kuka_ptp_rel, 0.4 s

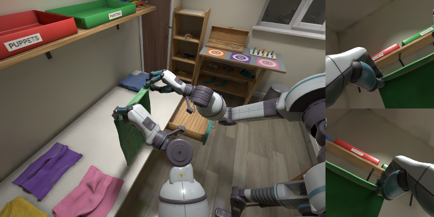R joints 55 22 -32 129 -21 -59 46, 749 -58 1238, 90 11 -42, 42 -1 91, 0, tips 20 50 153, 30 65 156, 6 63 154. L joints 58 44 -33 131 -16 -55 64, 750 160 1238, 90 -12 -42, -42 -1 -91, 0, tips 22 -46 154, 30 -63 155, 5 -59 153. Torso joints 480. Base. Camera 462 468 1649, 27 -68 -68, -91 -40 4

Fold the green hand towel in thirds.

R: PTP_REL {A1 -2.22, A2 0.39, A3 -0.14, A4 3.56, A5 -1.55, A6 -0.95, A7 -0.33}
L: PTP_REL {A1 -2.65, A2 1.05, A3 1.00, A4 3.52, A5 -1.56, A6 -1.03, A7 0.42}
